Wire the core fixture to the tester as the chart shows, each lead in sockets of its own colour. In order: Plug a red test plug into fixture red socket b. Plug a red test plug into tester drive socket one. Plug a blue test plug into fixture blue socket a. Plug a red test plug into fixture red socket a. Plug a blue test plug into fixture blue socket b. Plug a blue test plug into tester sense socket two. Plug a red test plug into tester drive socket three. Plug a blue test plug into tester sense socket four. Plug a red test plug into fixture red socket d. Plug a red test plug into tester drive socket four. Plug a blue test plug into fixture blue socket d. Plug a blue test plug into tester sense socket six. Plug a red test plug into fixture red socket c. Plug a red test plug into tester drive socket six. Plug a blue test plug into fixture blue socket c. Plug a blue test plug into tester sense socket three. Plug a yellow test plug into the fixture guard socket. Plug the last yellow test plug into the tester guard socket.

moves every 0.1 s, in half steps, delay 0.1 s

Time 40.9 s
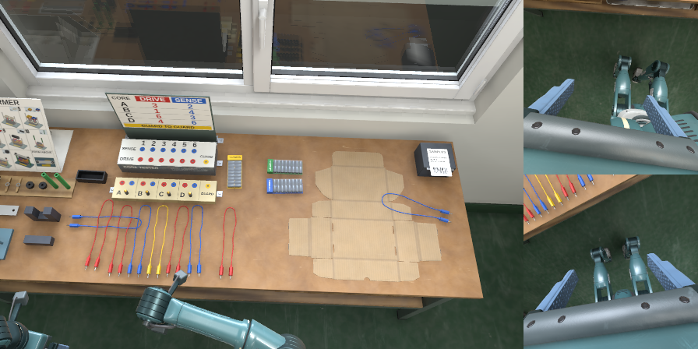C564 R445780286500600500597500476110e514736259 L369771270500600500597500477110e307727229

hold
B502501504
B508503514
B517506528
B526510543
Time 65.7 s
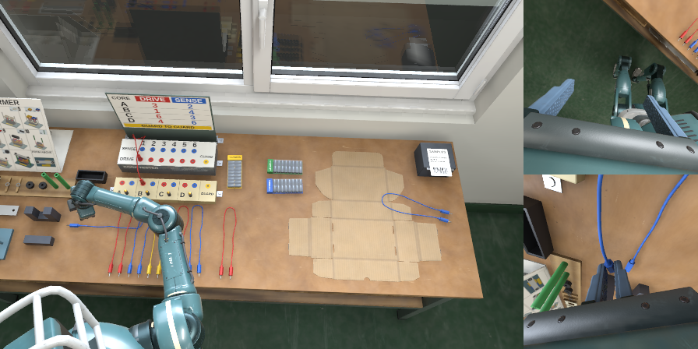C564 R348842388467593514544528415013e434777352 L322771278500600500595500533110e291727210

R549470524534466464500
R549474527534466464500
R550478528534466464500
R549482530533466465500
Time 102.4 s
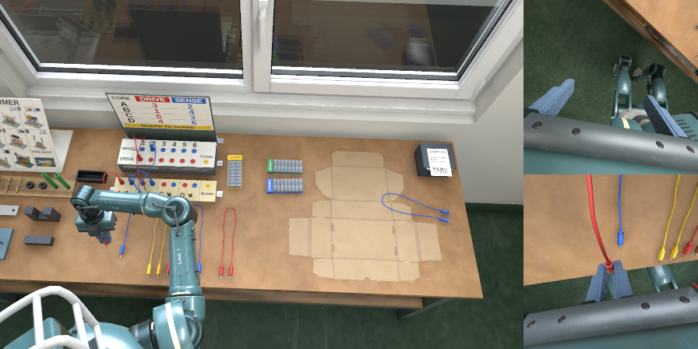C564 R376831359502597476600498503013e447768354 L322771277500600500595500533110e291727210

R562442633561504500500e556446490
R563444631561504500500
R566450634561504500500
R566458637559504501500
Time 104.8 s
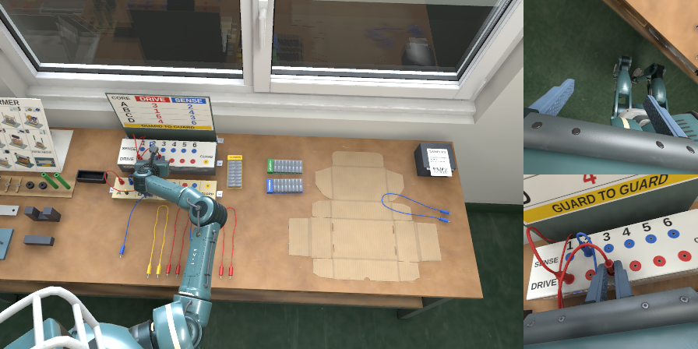C564 R412835435504567574600500495013e465770354 L322771277500600500595500533110e291727210

R503550494
R503542494
R503528497492500500500
R501514499494500500500
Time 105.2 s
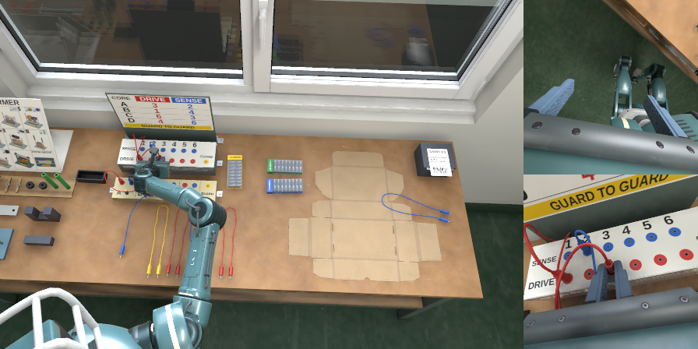C564 R412836435504566575600500494013e465770354 L322771277500600501595500533110e291727210

R500506500497500500500
R500502500
hold
hold
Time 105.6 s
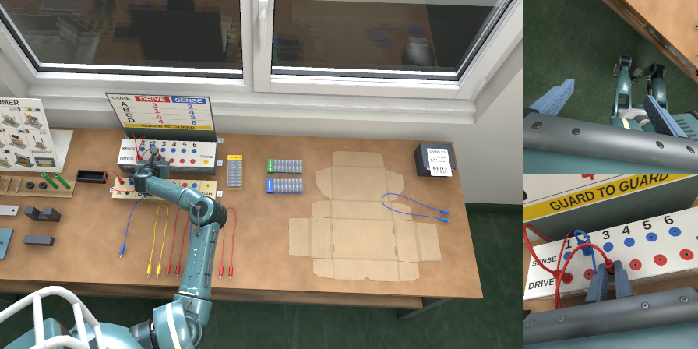C564 R412836435504567574600500494013e466770354 L322771277500600500595500533110e291727210

R500502500500500500510
hold
R500500500
hold
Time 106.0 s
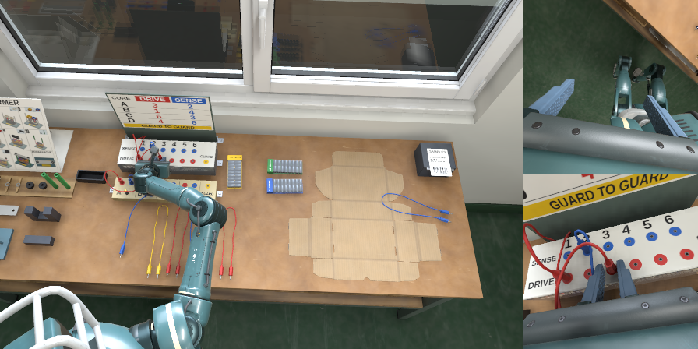C564 R412837435504567574600500494023e466770354 L322771278500600500595500533110e291727210

R498488487
R498472468
R497452448497500500500
R497438431492500500500
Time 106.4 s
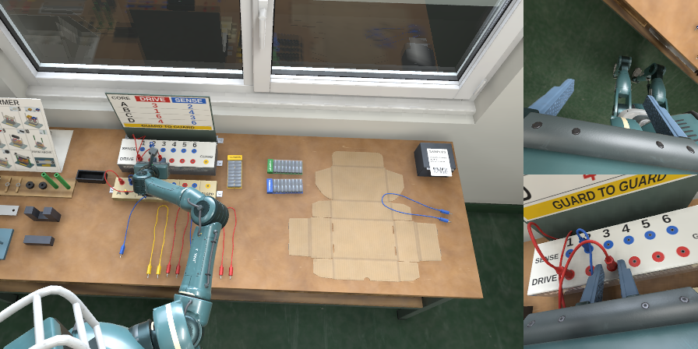C564 R412833430504567574600500494023e469766353 L322771278500600500595500533110e291727210

R498436424479502502500
R496444422460502504500
R488456423448502506500
R478464419442502506500
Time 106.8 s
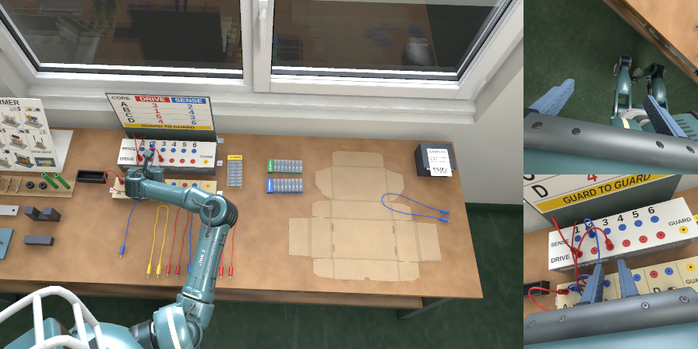C564 R411822416504577563600501493023e474759350 L322771277500600500595500533110e291727210

R465478418441504504500
R451492418441504507500
R443510421441502507500
R443524424442502506500
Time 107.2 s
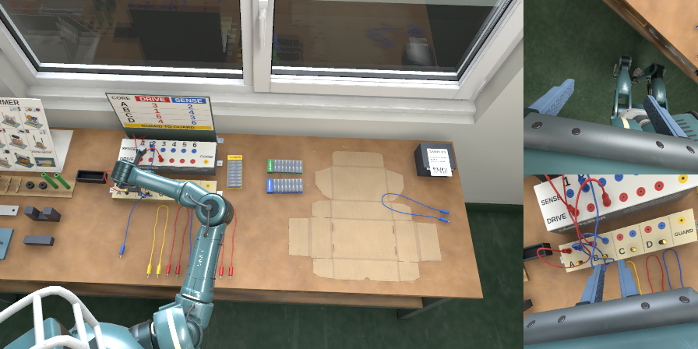C564 R403817397500598522599502490023e468757351 L322771277500600500595500533110e291727210

R447538428442502506500
R450546431442502506500
R454550435442504506500
R460554437444504507500
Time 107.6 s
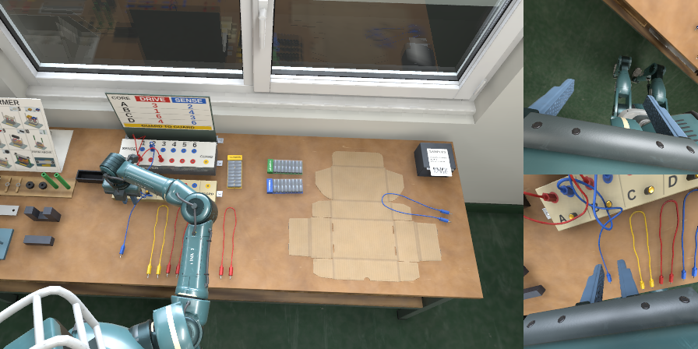C564 R393823384496599485599502488023e459763354 L322771277500600500595500533110e291727210

R467556441446502507500
R475556448448502506500
R483550459456502505500
R491542469466502504500
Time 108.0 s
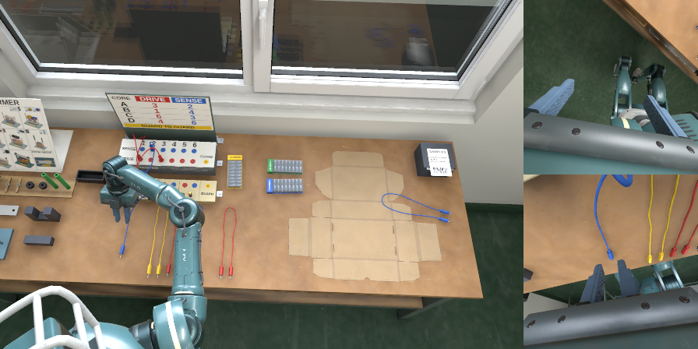C564 R385836371491582444599501485023e447780354 L322771278500600500595500533110e291727210

R497526480479502502500
R497512492
R499504499497500500500
hold
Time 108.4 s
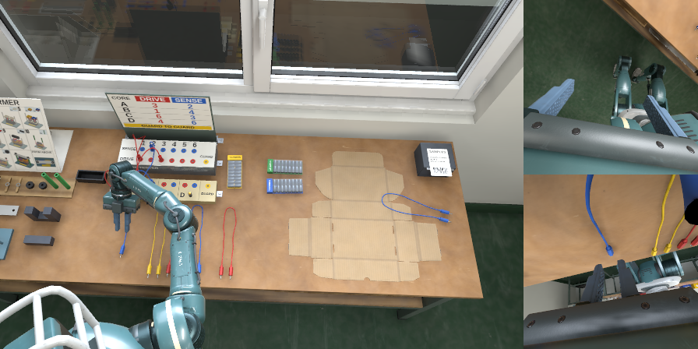C564 R385841367489574434599500484023e444785353 L322771278500600500595500533110e291727210

hold
hold
R496518475e514498502
R492538451501498499500
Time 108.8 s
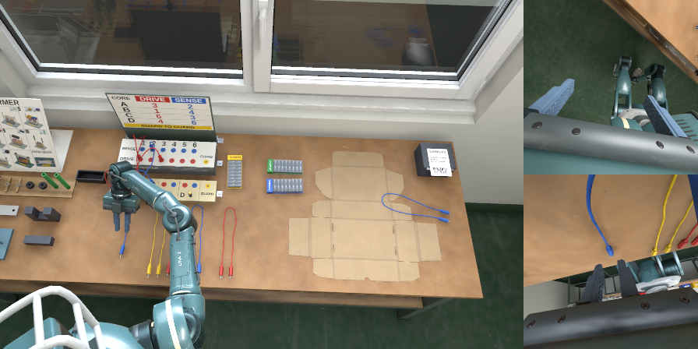C564 R384841367489574434599500484023e445785353 L322771278500600500595500533110e291727210

R491548442
R492546451
R495544465501500501500
R495540476
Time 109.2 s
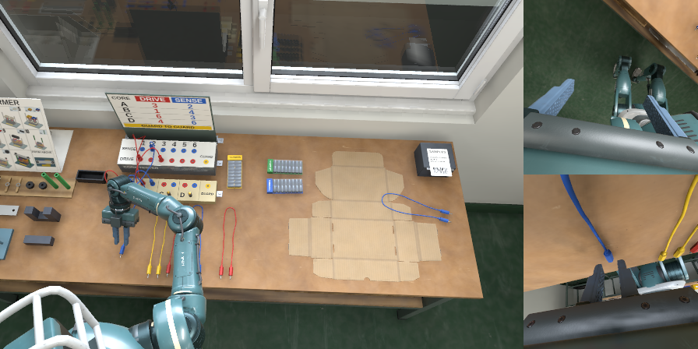C564 R383850357491574434599499485023e448788353 L322771277500600500595500533110e291727210

R498526487
hold
R500504500
hold
R500504500500500500477
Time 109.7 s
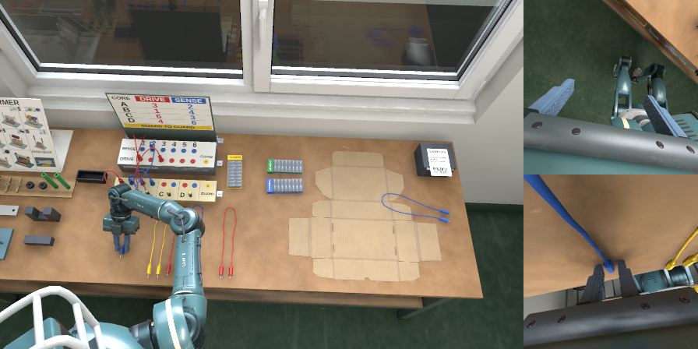C564 R382855353490575434599500485023e448790353 L322771277500600500595500533110e291727210

hold
hold
hold
R496498502503500500500
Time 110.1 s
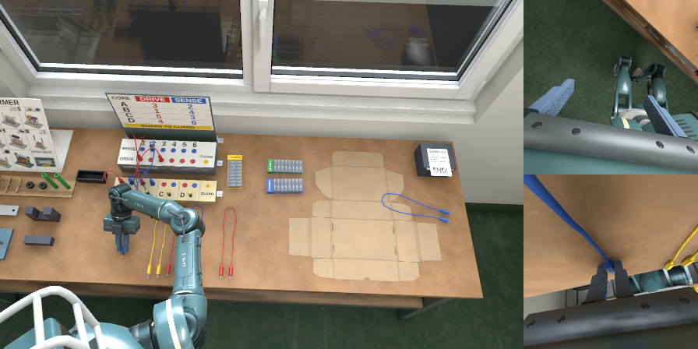C564 R383855353491575434599500486013e448790353 L322771277500600500595500533110e291727210

R499476510514500500500
R502446524527500498500
R513416545542498496500
R520402563552498494500
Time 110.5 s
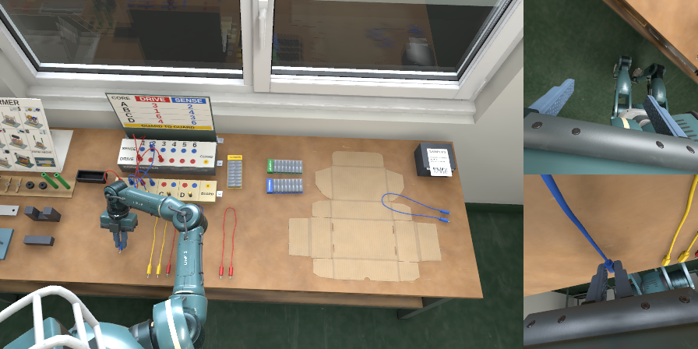C564 R383845358492586449599501486013e453780354 L322771278500600500595500533110e291727210

R531400584558498494500
R542406598558496494500e534408493
R551414609559496493500e536418488
R556422616559498493500
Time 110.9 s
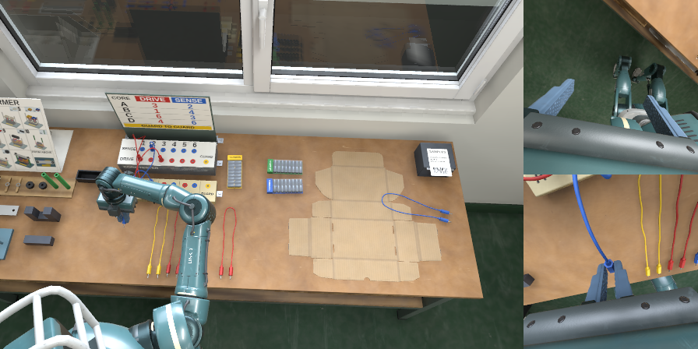C564 R390827375496599483599502489013e459766354 L322771278500600500595500533110e291727210

R559434624561498494500
R563444631562496493500
R565462633562496493500
R566474637561498494500
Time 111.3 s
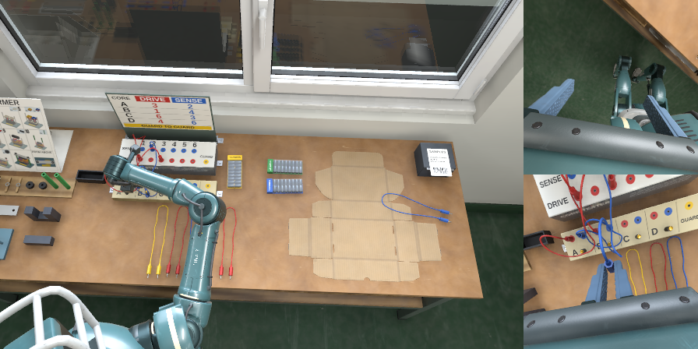C564 R404813405501595532600501492013e469754351 L322771277500600500595500533110e291727210

R568484638562498495500
R566490637561498494500
R559504621552496494500
R547520602540498496500
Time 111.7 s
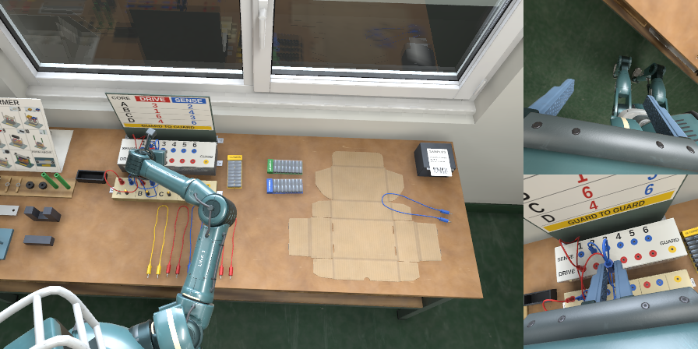C564 R417810430504576565600500494013e473756350 L322771277500600500595500533110e291727210

R533548573521498498500
R518574548e481538512
R508582527
R502572516
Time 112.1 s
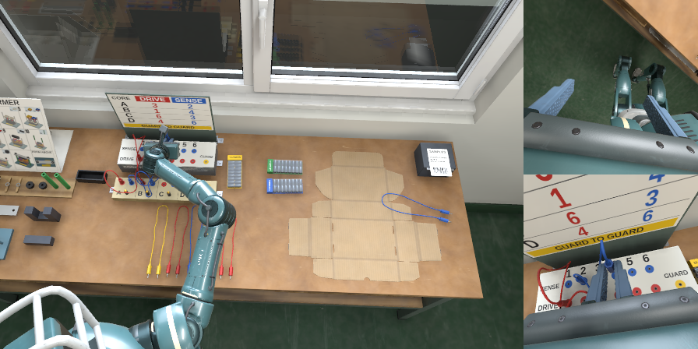C564 R423821444504567574600500495013e472763352 L322771278500600500595500533110e291727210

R500544506
R499516501
hold
hold
R499514499
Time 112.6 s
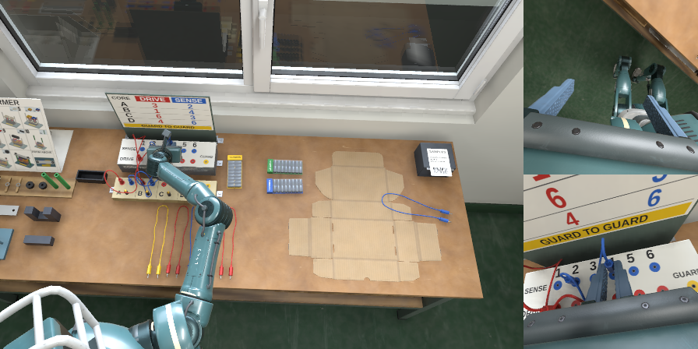C564 R423829445504567574600500495013e470768353 L322771277500600500595500533110e291727210

R497526497
R497532497
R499530499
R501532499497500500500
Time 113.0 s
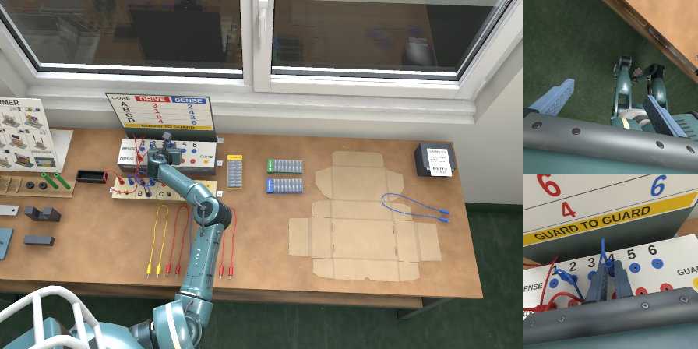C564 R422833445504567574600500495013e469770353 L322771278500600500595500533110e291727210

R503538497494500500500
R503542494492500500500
R503550494490500499500
R503544494
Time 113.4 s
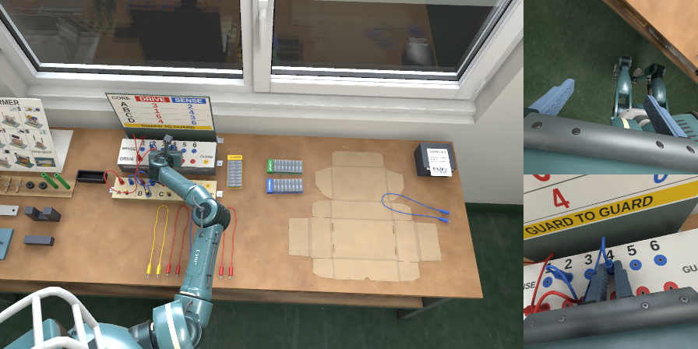C564 R423836445504567575600500495013e468773353 L322771277500600500595500533110e291727210

R503542494
R501528496493500499500
R500514497497500500500
R499508499
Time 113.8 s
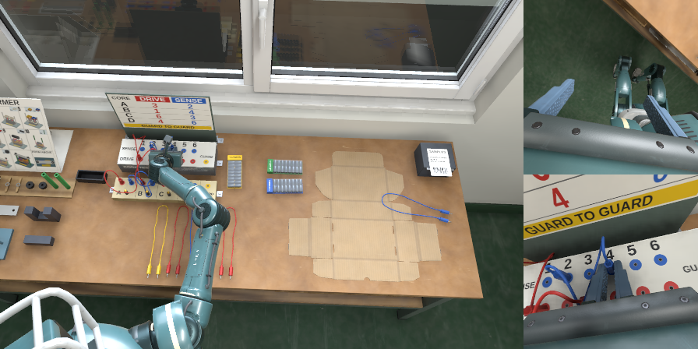C564 R423836445504566575600500495013e468772353 L322771277500600500595500533110e291727210

R499504499499500499500
R499502499
hold
hold
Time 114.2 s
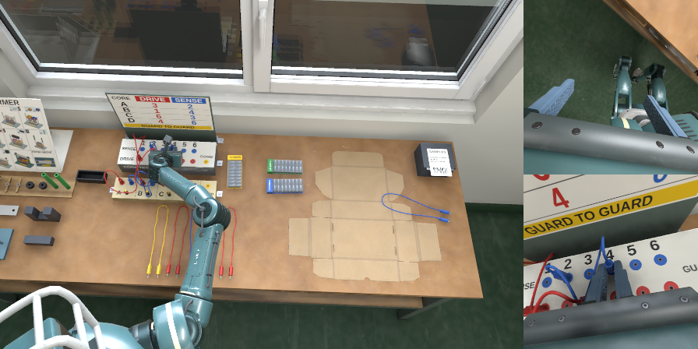C564 R423836445504566575600500494013e468772353 L322771277500600500595500533110e291727210

R499502499499500501510
hold
R501500501500500500500
hold
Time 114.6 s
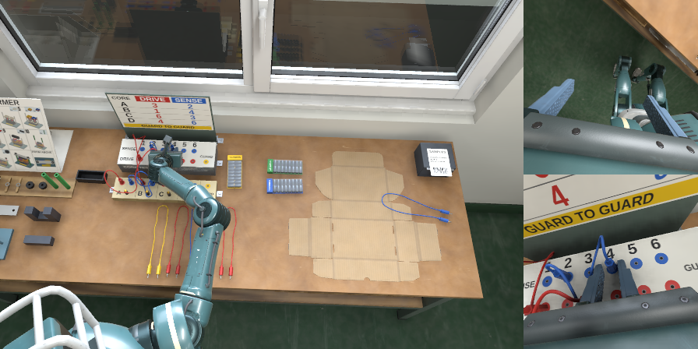C564 R422837445504567574600500495023e468772353 L322771277500600500595500533110e291727210

R500488489
R498470468
R498448443497500500500
R496432422492500500500
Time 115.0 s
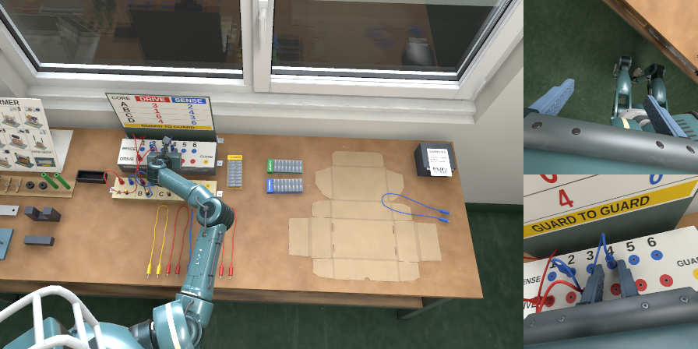C564 R422833440504567574600500495023e471770353 L322771278500600500595500533110e291727210

R500426404477500501500
R508432389459502503500e549440472
R528450380448502503500e556454467
R555474375442500503500e565472463
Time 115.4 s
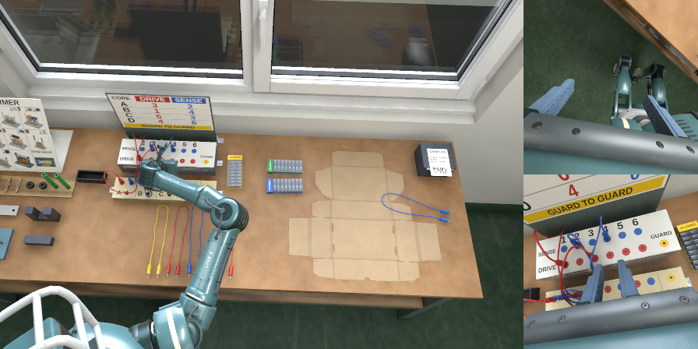C564 R423818419503580560600500494023e481759348 L322771278500600500595500533110e291727210

R573496376441500504500
R581510376439500503500
R583522377441500502500
R581534379439500503500
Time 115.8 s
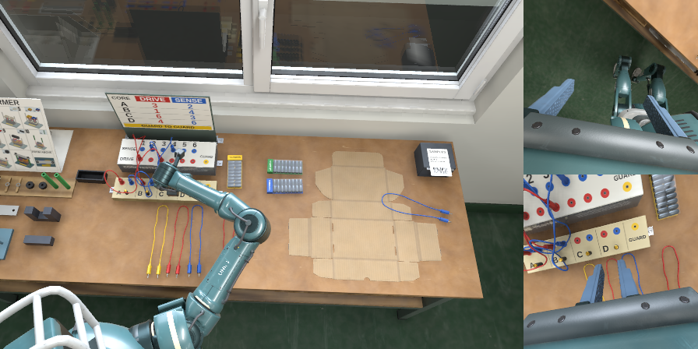C564 R440818391501598518600500494023e500758337 L322771277500600500595500533110e291727210

R579542382441500504500
R579550382441500504500e551530458
R577552386442500503500
R576554385441500502500
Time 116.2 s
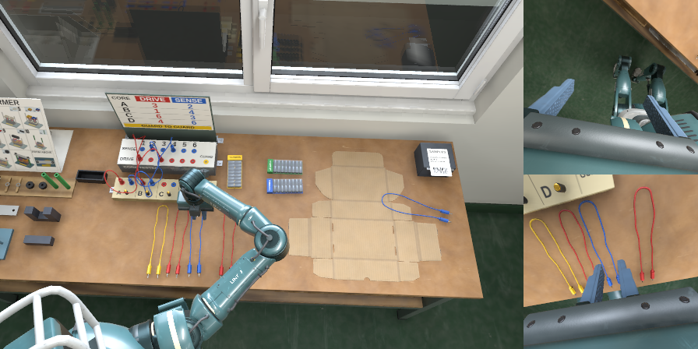C564 R456828366498597477600501494023e511764328 L322771277500600500595500533110e291727210

R568558391442500503500
R555564401445500503500
R537564420453500503500
R520560441462500502500
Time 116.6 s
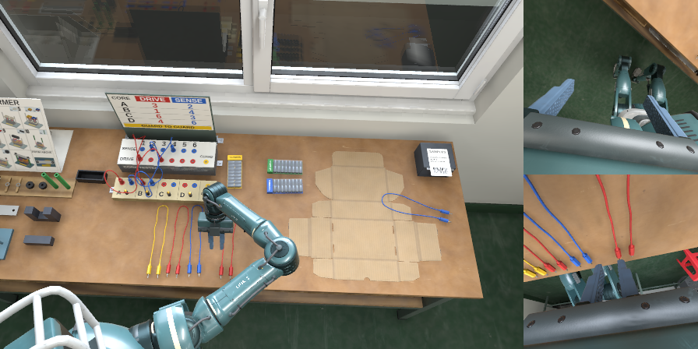C564 R467839347496583445600500494023e516770324 L322771277500600500595500533110e291727210

R506542467476502502500e486508517
R501520487
R500504497499500499500
hold
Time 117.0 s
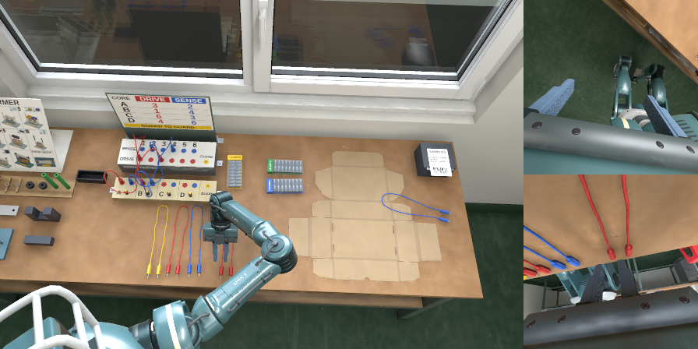C564 R469846341495574433600501493023e514772326 L322771278500600500595500533110e291727210

R501500501
R501510490500498500500
R502526469
R503538459500498500500e511516486
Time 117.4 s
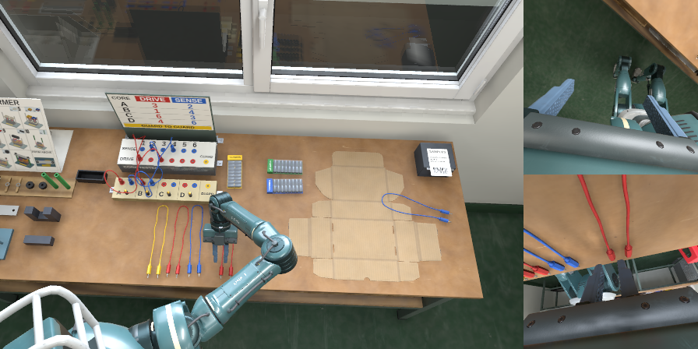C564 R469849338496574433600500494023e515773325 L322771278500600500595500533110e291727210

R502544466e503518491
R501536479
R500518492
hold
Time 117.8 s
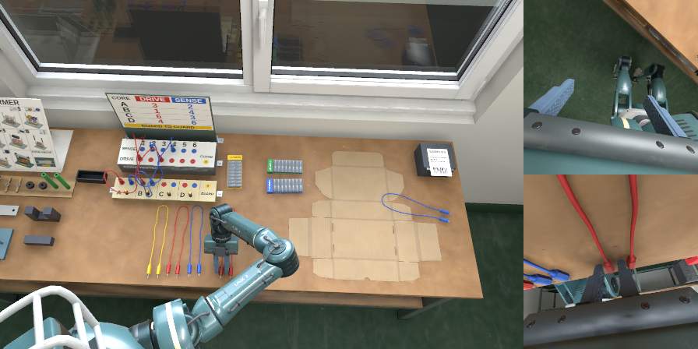C564 R469855334497574433600500495023e516776324 L322771277500600500595500533110e291727210

hold
hold
R500504500500500500477
hold
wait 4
